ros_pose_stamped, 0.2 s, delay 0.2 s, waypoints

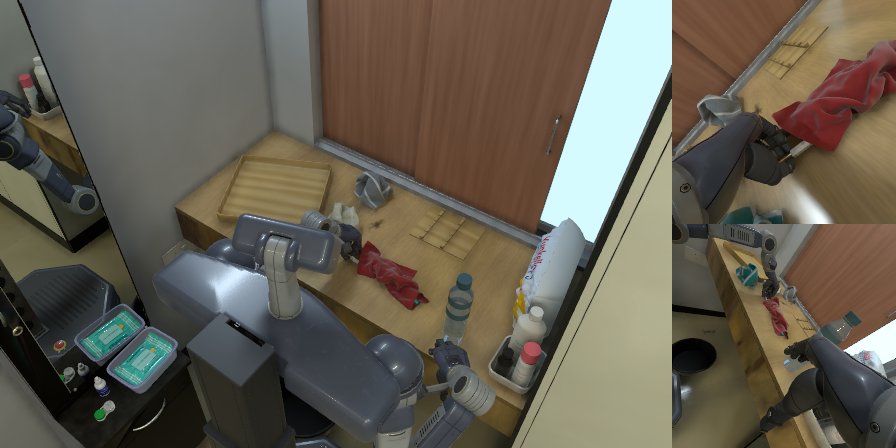R 293 -231 932, 15 15 -98, 71 67 21, 96, tips 15 -12 123, 21 105 125, 4 106 125, -13 107 122, -28 104 102. L 562 230 813, 1 0 -100, -98 22 -1, 10, tips 15 -33 124, 20 -58 125, 4 -58 125, -13 -57 122, -28 -56 109. Base. Camera -453 -498 2235, 55 43 -72, 60 -80 -1
right_pose: {position: {x: 0.2932, y: -0.2306, z: 0.9322}, orientation: {x: 0.393, y: 0.913, z: 0.099, w: 0.040}}
right_gripper: {position: 0.0960}
right_thumb: {thumb_x: 0.0150, thumb_y: -0.0121, thumb_z: 0.1230}
right_index: {index_x: 0.0210, index_y: 0.1047, index_z: 0.1246}
right_middle: {middle_x: 0.0036, middle_y: 0.1060, middle_z: 0.1252}
right_ring: {ring_x: -0.0128, ring_y: 0.1067, ring_z: 0.1215}
right_little: {little_x: -0.0281, little_y: 0.1044, little_z: 0.1022}
left_pose: {position: {x: 0.5620, y: 0.2301, z: 0.8131}, orientation: {x: -0.626, y: 0.780, z: -0.003, w: 0.003}}
left_gripper: {position: 0.0097}
left_thumb: {thumb_x: 0.0153, thumb_y: -0.0333, thumb_z: 0.1243}
left_index: {index_x: 0.0204, index_y: -0.0583, index_z: 0.1248}
left_middle: {middle_x: 0.0042, middle_y: -0.0577, middle_z: 0.1246}
left_ring: {ring_x: -0.0129, ring_y: -0.0567, ring_z: 0.1216}
left_little: {little_x: -0.0275, little_y: -0.0557, little_z: 0.1093}
base: {forward: 0.0000, left: 0.0000, turn_left: 0.000}

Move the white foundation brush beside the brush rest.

right_pose: {position: {x: 0.2934, y: -0.2312, z: 0.9321}, orientation: {x: 0.394, y: 0.913, z: 0.097, w: 0.040}}
right_thumb: {thumb_x: 0.0152, thumb_y: -0.0119, thumb_z: 0.1235}
right_index: {index_x: 0.0210, index_y: 0.1059, index_z: 0.1244}
right_middle: {middle_x: 0.0037, middle_y: 0.1062, middle_z: 0.1252}
right_ring: {ring_x: -0.0127, ring_y: 0.1063, ring_z: 0.1216}
right_little: {little_x: -0.0280, little_y: 0.1046, little_z: 0.1023}
left_pose: {position: {x: 0.5666, y: 0.2499, z: 0.8147}, orientation: {x: -0.630, y: 0.777, z: -0.004, w: 0.004}}
left_gripper: {position: 0.0000}
left_thumb: {thumb_x: 0.0145, thumb_y: -0.0425, thumb_z: 0.1217}
left_index: {index_x: 0.0202, index_y: -0.0525, index_z: 0.1228}
left_middle: {middle_x: 0.0043, middle_y: -0.0552, middle_z: 0.1236}
left_ring: {ring_x: -0.0127, ring_y: -0.0559, ring_z: 0.1211}
left_little: {little_x: -0.0275, little_y: -0.0556, little_z: 0.1093}
base: {forward: 0.0000, left: 0.0000, turn_left: 0.001}
